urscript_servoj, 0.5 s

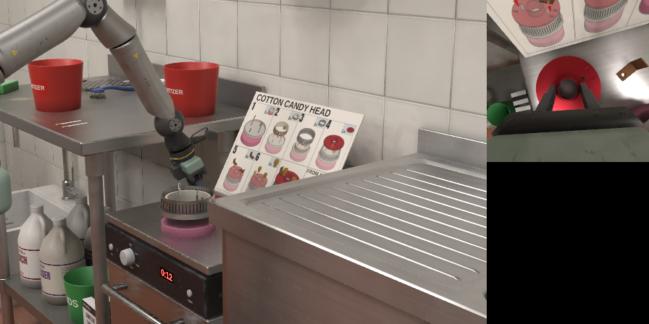R joints -5 58 -7 94 9 6 4, 667 -15 22, 38 -7 -92, -17 -98 0, 48. Torso joints 527. Base. Camera -477 -1713 661, 58 77 -26, 80 -60 -1
servoj([-0.0869, 1.0118, -0.1178, 1.6472, 0.1572, 0.1031, 0.0655])
rq_move(145)
set_torso([0.527])
set_base([0.000, 0.000, 0.0000])

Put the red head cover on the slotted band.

servoj([-0.0928, 0.9102, -0.1306, 1.6934, 0.1509, 0.1587, 0.0630])
rq_move(174)
